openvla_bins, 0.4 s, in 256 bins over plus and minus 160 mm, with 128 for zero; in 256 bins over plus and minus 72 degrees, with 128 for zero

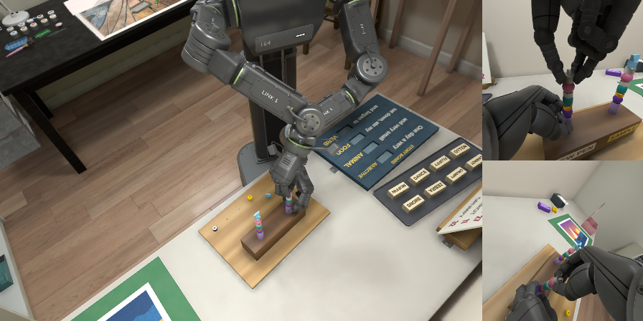R 123 78 876, 13 63 77, -70 61 -38, 7, tips 12 28 104, 20 48 106, 6 47 105, -8 36 47, -19 36 42. L 136 128 943, -37 87 32, -65 -49 58, 11, tips 12 -27 104, 20 -51 105, 5 -50 104, -9 -36 47, -18 -35 43. Base. Camera 906, -13 -62 -77

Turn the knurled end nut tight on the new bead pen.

128 128 128 128 126 125 33 126 119 131 129 135 130 128 134 129 128 128 129 128 127 129 128 128 128 128 128 128 0 129 122 126 127 132 126 128 131 126 128 128 128 128 128 128 128 128 128
